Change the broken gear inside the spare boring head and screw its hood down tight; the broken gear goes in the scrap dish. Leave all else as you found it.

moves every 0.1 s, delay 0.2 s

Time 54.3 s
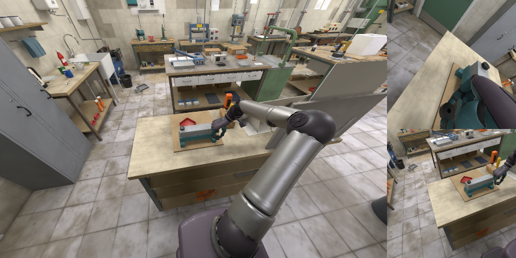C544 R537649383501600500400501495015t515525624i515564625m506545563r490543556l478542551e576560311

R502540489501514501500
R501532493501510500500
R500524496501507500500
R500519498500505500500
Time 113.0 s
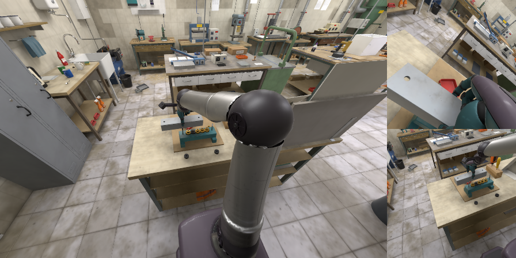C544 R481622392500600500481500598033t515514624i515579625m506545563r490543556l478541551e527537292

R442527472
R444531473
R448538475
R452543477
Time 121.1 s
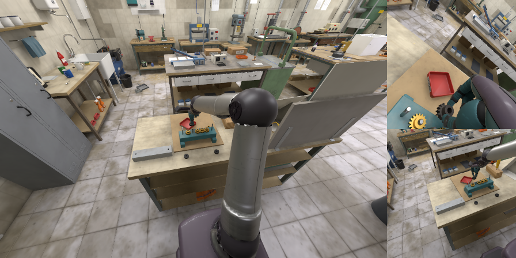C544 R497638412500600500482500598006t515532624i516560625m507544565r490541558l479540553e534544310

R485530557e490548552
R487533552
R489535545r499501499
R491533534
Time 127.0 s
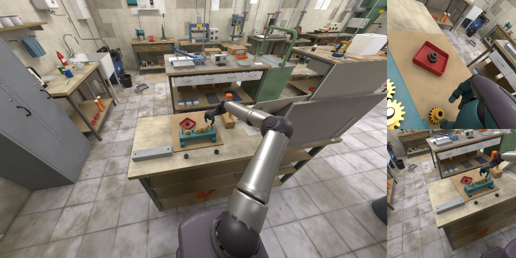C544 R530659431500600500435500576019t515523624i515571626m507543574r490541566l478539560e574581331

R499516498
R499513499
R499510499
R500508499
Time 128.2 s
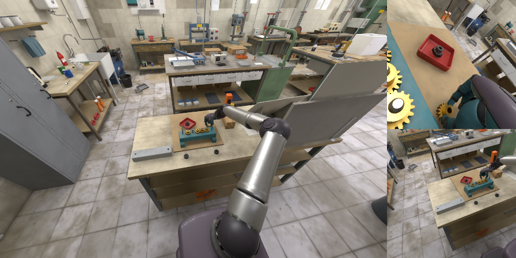C544 R529668431500600500435500576008t515530625i515563626m507543574r490541566l478539560e574584333

Rt501517495i502487495m500500497r500500497l501500497
R500497499t502521493i503482493
R500494499t502519494m500500497r500500497l501500497
R500488499500501500500t502519494i503482493m500500497r500500497l501500497
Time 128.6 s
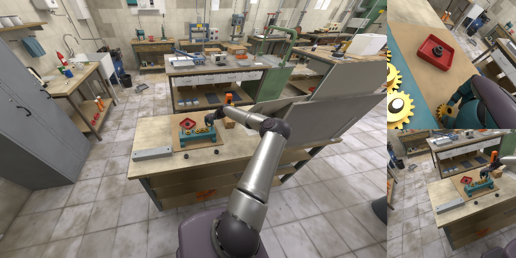C544 R529668431500600500435500576006t515531624i515560626m507543572r490541564l479539558e574584333

R499482499500502500500m500500497
R499476498500504500500m500500497r500500497l500500498
R497468496500506500500m500500497r500500497l500500498
R495459492500510500500
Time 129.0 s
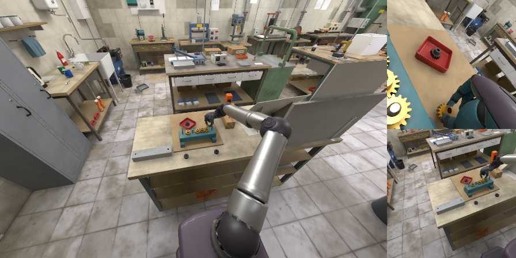C544 R529664431500600500436500577006t515531624i515560625m507544569r490540561l479539555e574583332

R491449487500514500500m500500497r500501497l500501498
R485445480500517500500
R478445472500520500500m500500497
R472451464500522500500
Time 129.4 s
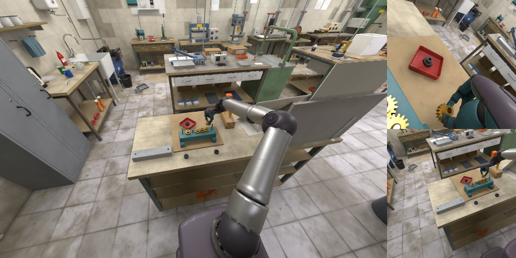C544 R527651428500600500445500584006t515531624i516560625m507544566r490541558l479540552e570573328

R468459457500522500500m500501498r499501499l500501499
R466469454500520500500
R467479455500517500500e456462461
R471487461499513500500
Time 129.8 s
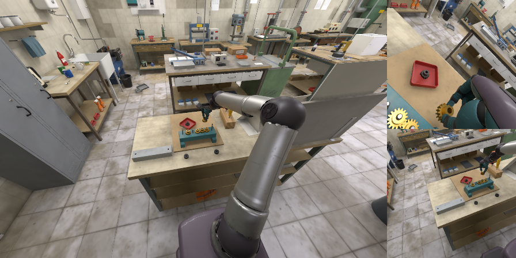C544 R519636417500600500466500594006t515531624i516560625m507544563r490542556l478541551e557553316

R478493470499509500500
R485497479
R492499488500503500500
hold
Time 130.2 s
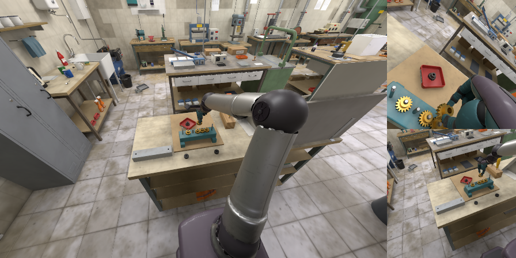C544 R510632406500600500480500598006t515531624i516560625m507545563r490542556l478541551e545542304

hold
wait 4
R502499499
hold
hold
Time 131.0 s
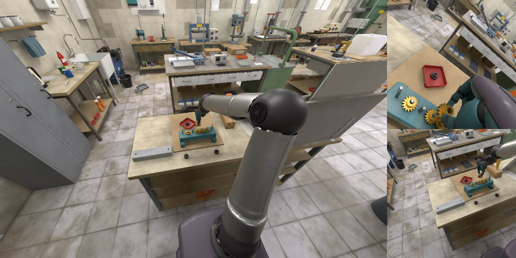C544 R508632404500600500482500598006t515531624i516560625m507545563r490542556l478541551e542541302

hold
hold
R493501498500498500500
R486505497500497500500
R478511496501495499500
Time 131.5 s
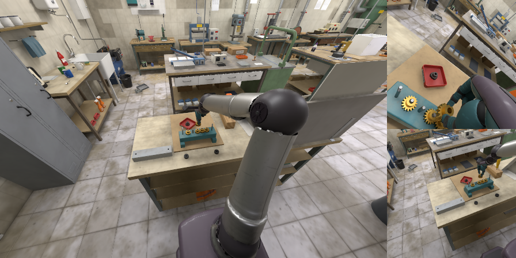C544 R508632404500600500482500598006t515531624i516560625m507545563r490542556l478541551e542541302

R476516496501494499500
R481519496501495499500
R488518497501496500500
R495513498
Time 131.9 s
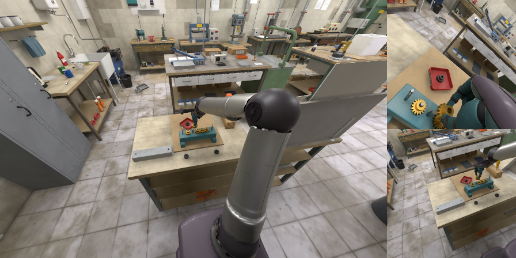C544 R502636403501600501477500597006t515531624i516560625m507545563r490542556l478541551e541542304

hold
hold
hold
hold
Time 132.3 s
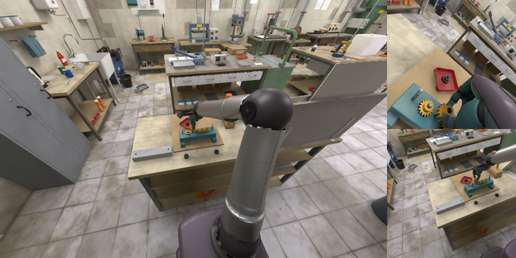C544 R499640402501600501474499597006t515531624i516560625m507545563r490542556l478541551e539543306

R501500499
R501502499
R501504499
R501505499
R501506499
R501506499
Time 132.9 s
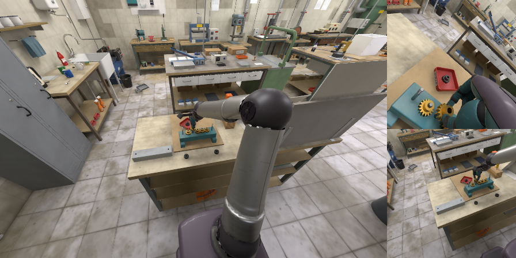C544 R500641403501600501474499597006t515531624i516560625m507545563r490542556l478541551e539543307

R501507499
R501507499
R501507499
R501506499
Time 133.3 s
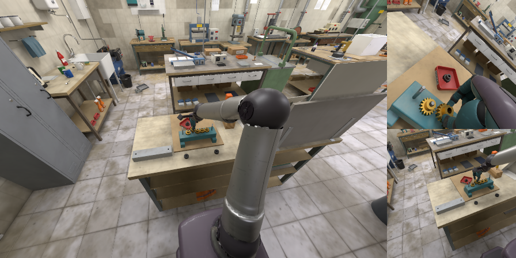C544 R500644403501600501474499597006t516531624i516560625m507545563r490542556l478541551e539543308

R500506499
R500506499
R501506499
R501506499
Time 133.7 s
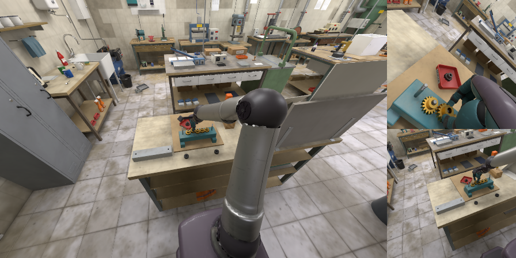C544 R500646402501600501474499597006t516531624i516560625m507545563r490542556l478541551e538544309

R501506499
R500506500
R500505500
hold
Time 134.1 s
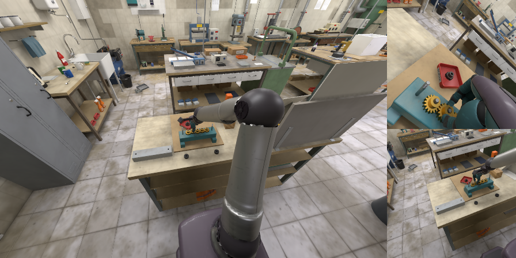C544 R500648402501600501474499597006t516531624i516560625m507545563r490542556l478541551e537545310

R501501499
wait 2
R501499499t500510497i501491497
R501498499t500499500i500499500
Rt500498500i500502500
Rt500496500i500504500
Rt500492500i500509500m500500502r500499502l500499502
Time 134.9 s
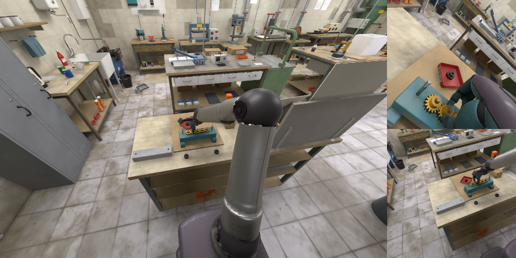C544 R500649402501600501474499597008t516530624i515561626m507545563r490542556l478541551e537545310

Rt500492500i500509500m500497504r501497503l501497503
Rt500496500i500506500m499499509r500499506l501499505
Rm499500508
R501495499t500491500i500510500m499501506r500500503l501500503
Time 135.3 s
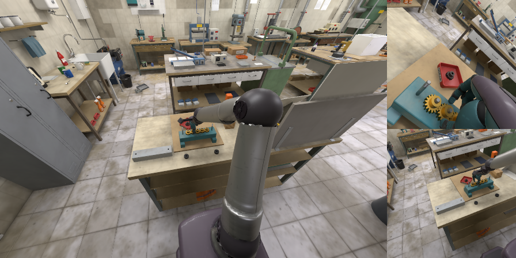C544 R500649402501600501474499597019t515522624i515570626m507543565r490540559l478539553e537545310

R500487499t500484500i500517500m500500502r500500502l500500502
R497480498m500500502r500500502l500500502
R490476495r500500502l500500502
R479478489r500500502
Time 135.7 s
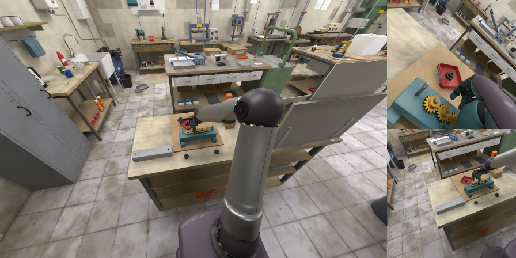C544 R500647402501600501474499597037t515512625i515583626m506543573r490540563l479539557e537545310

R466484482500501500500m500500501r500500502l500500501
R454493476
R445501472499502500500e466496490
R440507469499502500500e463499492
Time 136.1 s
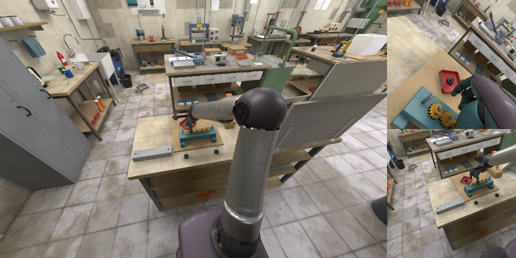C544 R492641399500600501475499597045t515506624i515588626m506543574r490540565l478539559e535542305

R438512468499503500500e461501494
R438515468e459503495
R438517468500503500500e458506497
R439519469
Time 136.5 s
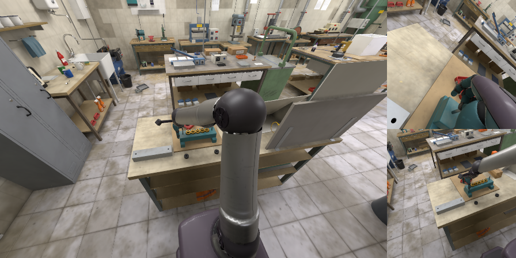C544 R473643390501600500477500597045t515506624i515588626m506543574r490540566l478539559e524541303

R439520469500502501500
R442521470500502501500
R447520472
R456518477500502500500
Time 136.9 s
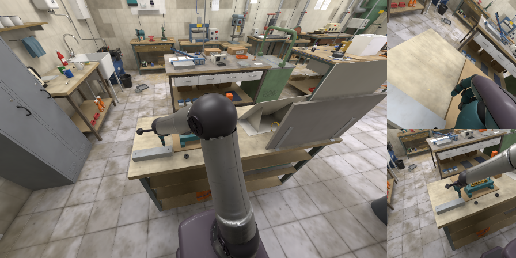C544 R453650380500600500480500598045t515506624i515588626m506543574r490540566l478539559e510543302

R466514482
R478509488
hold
R496501496
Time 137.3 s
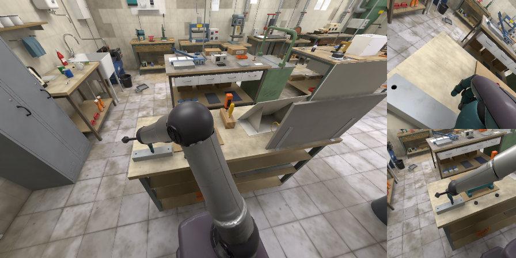C544 R438656373500600500482500598045t515506624i515588626m506543574r490540566l478539559e499547301

hold
hold
hold
R501506500
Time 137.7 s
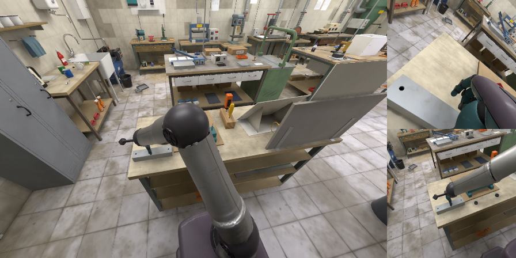C544 R436656372500600500482500598045t515506624i515588626m506543574r490540566l478539559e497548301

R500514501
R500520501
R501521501
R501519500
R501516499
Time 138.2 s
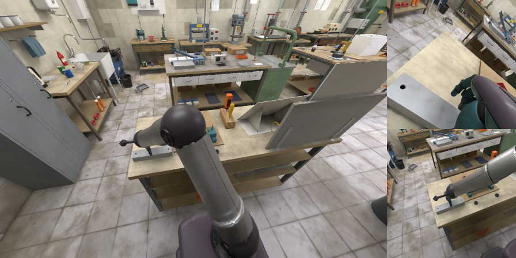C544 R436660372500600500482500598045t515506624i515588626m506543574r490540566l478539559e494550302

R501513499
R501510499
R501507499
R501505499t500505500i500496500
